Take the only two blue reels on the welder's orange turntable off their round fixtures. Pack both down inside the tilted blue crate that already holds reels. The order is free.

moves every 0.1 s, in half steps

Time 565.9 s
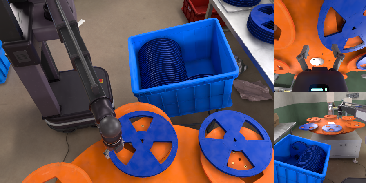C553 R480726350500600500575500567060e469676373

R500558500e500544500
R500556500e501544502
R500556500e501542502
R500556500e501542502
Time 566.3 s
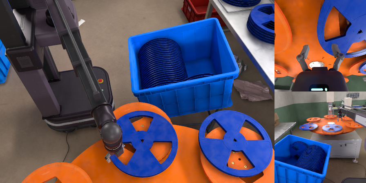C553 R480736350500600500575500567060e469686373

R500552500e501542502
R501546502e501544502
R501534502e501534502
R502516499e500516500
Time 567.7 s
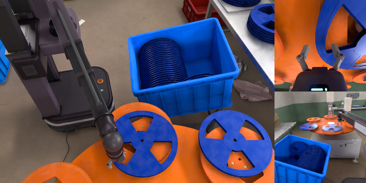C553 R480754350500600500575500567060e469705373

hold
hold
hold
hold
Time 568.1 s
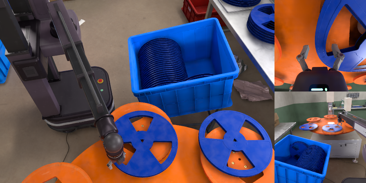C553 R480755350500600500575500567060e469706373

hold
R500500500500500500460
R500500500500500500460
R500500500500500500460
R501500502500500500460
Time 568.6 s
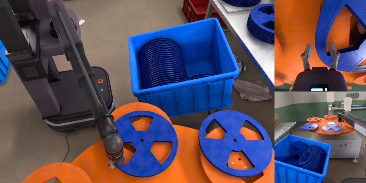C553 R480755350500600500575500567040e469706373

R501500502500500500460
hold
hold
hold
R494500502
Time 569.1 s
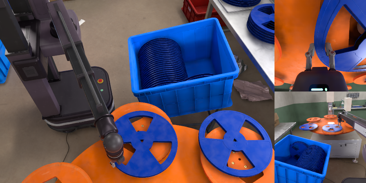C553 R480755350500600500575500567029e469706373

R482500508
R464500518
R449500525
R442500528
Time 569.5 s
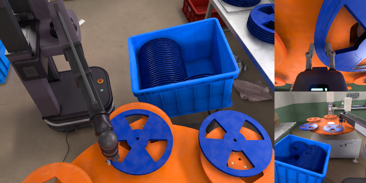C553 R473755354500600500575500567029e463706376

R440500528
R439500531
R439500531
R445500526
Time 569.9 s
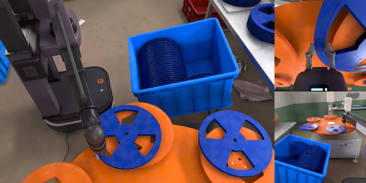C553 R460755360500600500575500567029e451706383

R458500520
R473500513500500500522
hold
hold
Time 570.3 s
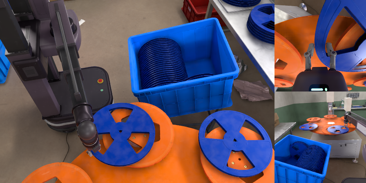C553 R454755363500600500575500567038e445706387

hold
R500500500
hold
hold
hold
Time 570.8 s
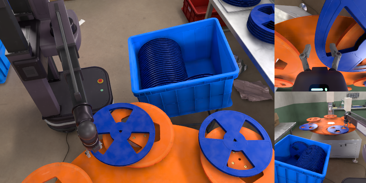C553 R454755363500600500575500567051e445706387

R500500500501500489500
R498498501501500479500
R496496501501500472500
R497492499501500466500
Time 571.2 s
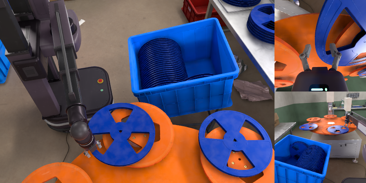C553 R453754363517599501573487567051e439706387

R497488499501500464500
R497482499501500466500
R498478501503500465500
R494476502505500465500
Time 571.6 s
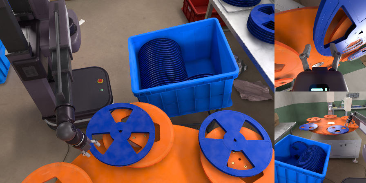C553 R453750363542591503567467566051e428706386

R490474503505504465500
R485472505508506468500
R478470509511508469500
R473468513513508470500
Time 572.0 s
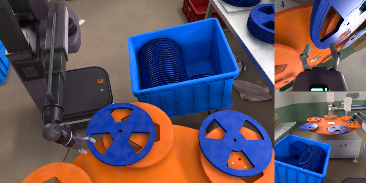C553 R449744365563577505560447560051e416706386

R470466518518510471500
R473464521520510472500
R474462523520510472500
R475460525518510473500
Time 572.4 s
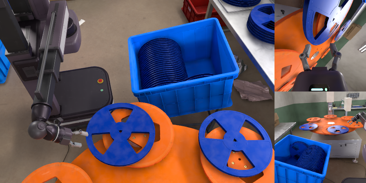C553 R442736369578561510551427546051e403706389

R475460527520510472500
R475458527521510474500
R475456525521510474500
R473454526520510472500
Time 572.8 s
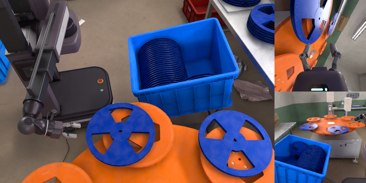C553 R437727375590542511537412530051e393706394

R473452526520510472500
R473452526520510472500
R473452526520510472500
R473452526520510472500
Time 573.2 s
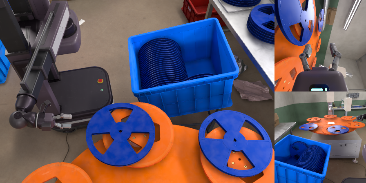C553 R430717381597521509520403514051e385706400

R474454523519508475500
R477460520518506477500
R482468514513506483500
R487476511510504486500
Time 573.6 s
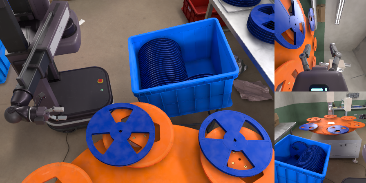C553 R425709385600505506505400502051e379706406

R494488506
R498496501
hold
hold
hold
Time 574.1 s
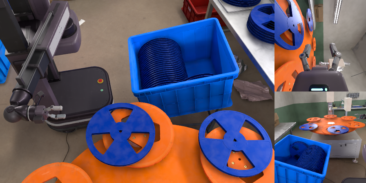C553 R425708385600503506503400500051e378706407

R501506502
R501516502e501516502
R500528500e500528500
R500538500e500536500
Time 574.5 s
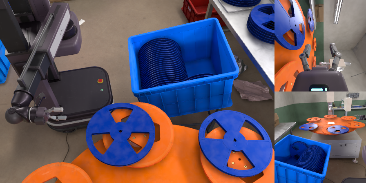C553 R425713385600503506503400500051e378710407

R500546500e500542500
R500554500e500544500
R502556499e500544500
R502552499e500544500
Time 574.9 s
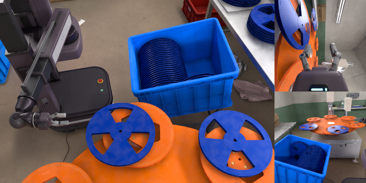C553 R425723385600505506505400500051e378720407

R500550500e500544500
R500548500e500544500
R500550500e500544500
R500550500e500544500
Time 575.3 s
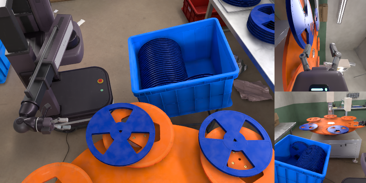C553 R425733385600505506505400500051e378730407

R500548500e500544500
R500550500e501544502
R500550500e501544502
R500550500e501542502
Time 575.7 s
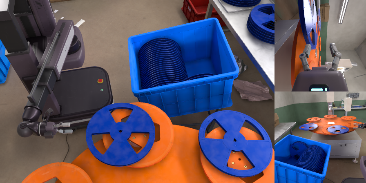C553 R425743385600505506505400500051e378740407

R501550502e501544502
R502548499e501542502
R502546499e500544500
R500542500e500544500
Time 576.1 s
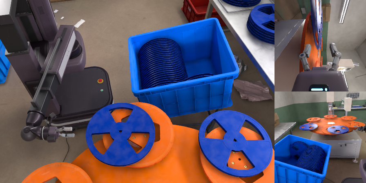C553 R425753385600505506505400500051e378750407

R500534500e499540503
R500522500e500526500
hold
hold
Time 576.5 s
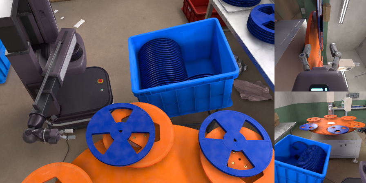C553 R425757385600503506503400500051e378755407

hold
hold
R521500501
R544500500
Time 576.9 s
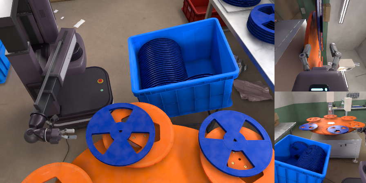C553 R428757385600503506503400500051e379755407

R561500501
R566500502
R564500504
R556498505
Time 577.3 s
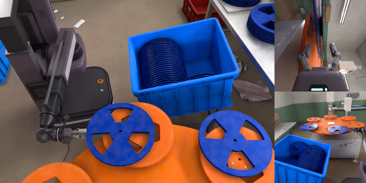C553 R442757386600503506503400500051e391755408

R543498503
R530500503
R515500501
hold
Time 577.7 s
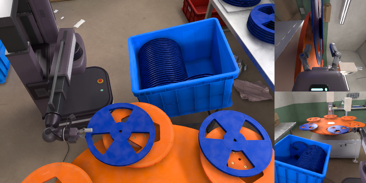C553 R447757386600503506503400500051e397755408

hold
R500500500500500500460
R500500500500500500460
R500500500500500500460
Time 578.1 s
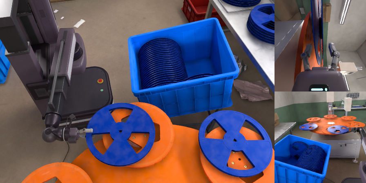C553 R447757386600503506503400500041e397755408

R500498500500500500460
R500500500500500500465
hold
hold
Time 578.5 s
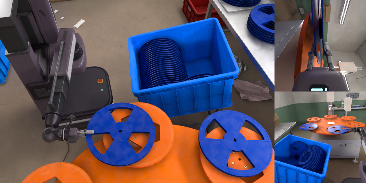C553 R447757386600503506503400500017e397755408

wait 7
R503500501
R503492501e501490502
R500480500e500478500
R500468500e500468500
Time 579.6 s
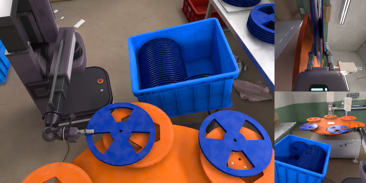C553 R448755386600504505504400500017e397753408

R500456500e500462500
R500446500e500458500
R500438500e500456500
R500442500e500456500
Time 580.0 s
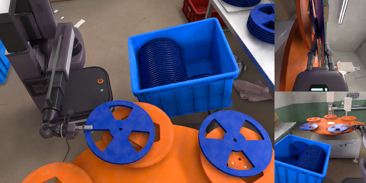C553 R448745386600502506502400500021e397744408

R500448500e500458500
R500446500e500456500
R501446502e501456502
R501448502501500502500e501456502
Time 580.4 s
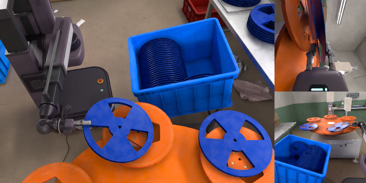C553 R448735386600502506502400500025e397734408

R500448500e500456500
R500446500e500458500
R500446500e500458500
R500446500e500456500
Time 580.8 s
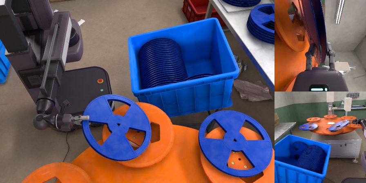C553 R448725386600502506502400500029e397724408

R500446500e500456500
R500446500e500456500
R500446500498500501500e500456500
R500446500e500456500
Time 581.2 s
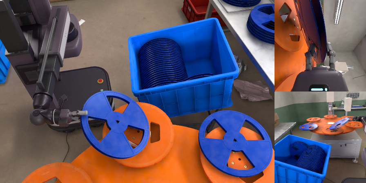C553 R447715386600502506502400500028e397714408

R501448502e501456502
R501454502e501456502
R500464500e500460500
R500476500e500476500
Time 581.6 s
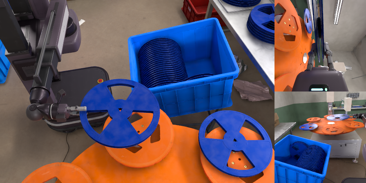C553 R447706386600504505503400501017e397704408

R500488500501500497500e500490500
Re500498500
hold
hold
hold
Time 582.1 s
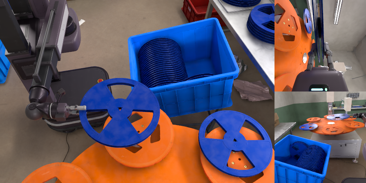C553 R447705386600503506503400500017e397703408

R517500520502498499500
R536504539503498503500
R552510561504496505500
R560514575504494507500
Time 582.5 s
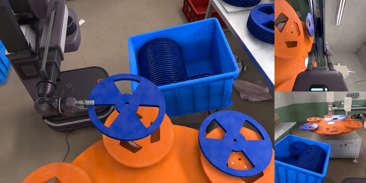C553 R456708396599508508508400498017e403704415

R564514580505494509500
R565514582506492511500
R563514583506492511500
R561514583506492511500
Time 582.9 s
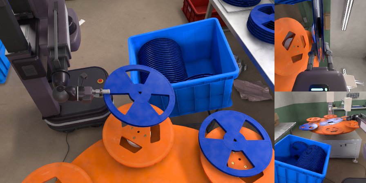C553 R470712414598517514517402495017e415704430

R561512583505492509500
R561512583505492509500
R560512586505492509500
R560512586505492509500
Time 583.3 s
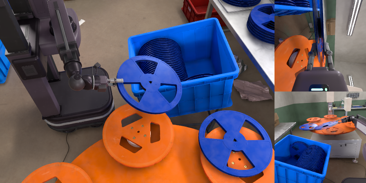C553 R484716433595524520526404492017e427704444

R560510586505490509500
R562508585504488507500
R561506583504488505500
R559506584504490507500
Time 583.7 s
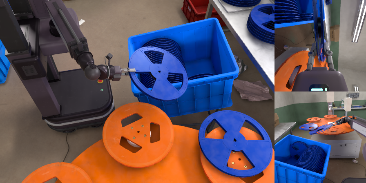C553 R498719451591530528534406492017e439704458

R560506586504488507500
R560504586506488506500
R558506586506488506500
R556506587504488507500
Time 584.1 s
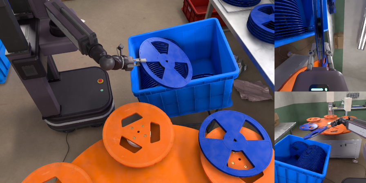C553 R511721471586535537541409492017e451704470

R554508588503490510500
R555510589504490511500
R553514590504492511500
R552518588502492514500
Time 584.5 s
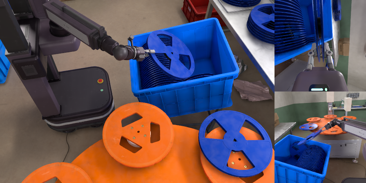C553 R522725490579543543550414494017e463703484

R550520589501494516500
R549522585499496517500
R551526584496498520500
R555528583494498521500
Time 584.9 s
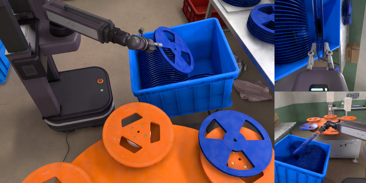C553 R534731509571556543563423497017e475704498

R560530579490500522500
R566530573489502523500
R572532565489502523500
R578532559487504523500
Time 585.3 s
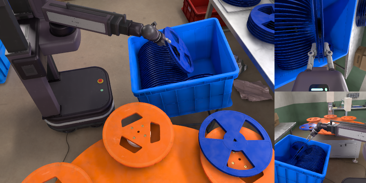C553 R548739525559573535577436503017e493703513

R584532550485506524500
R587530547482506523500
R588526543480508521500
R586524539478510522500
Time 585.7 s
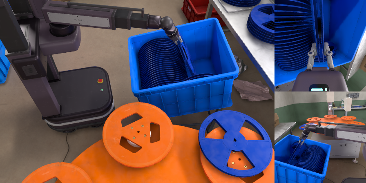C553 R567746535545587519588453507017e517703527

R578520533479510520500
R564514529482508516500
R545508521485508511500
R530504513490506508500
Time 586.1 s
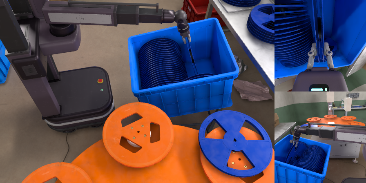C553 R580749541535594504593465506017e537703539

R515500508
R505498503500500500500
hold
hold
R499500498500500500500
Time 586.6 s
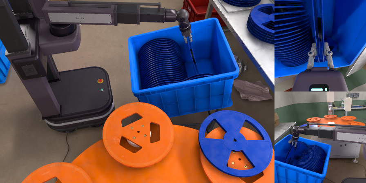C553 R581749541534594503594466506017e540703541

R499508498e501508502
R500522500e501522502
R500536500e501536502
R500548500e503542501
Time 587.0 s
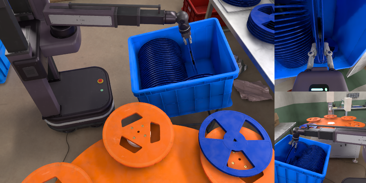C553 R581754541533594503594466506017e540708541

R500558500e507544502
R500556500e505544503
R498554501e501544502
R498552501499500496500e498542501
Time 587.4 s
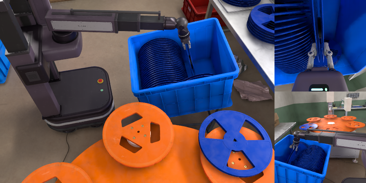C553 R581764541532595503594468506017e541718541

R500554500e501544502
R500552500e502542499
R500546500e497544499
R500530500e496534499
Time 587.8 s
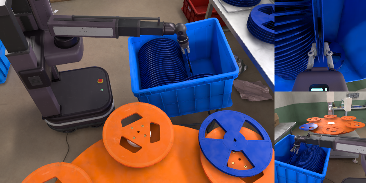C553 R581774541533594502594467506017e541728541

Re497516499
hold
R500498500
hold
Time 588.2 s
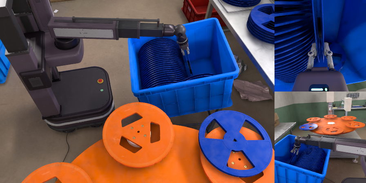C553 R581775541533594502594467506017e540729541

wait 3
R500502500
R500504500
R500504500
R498504501
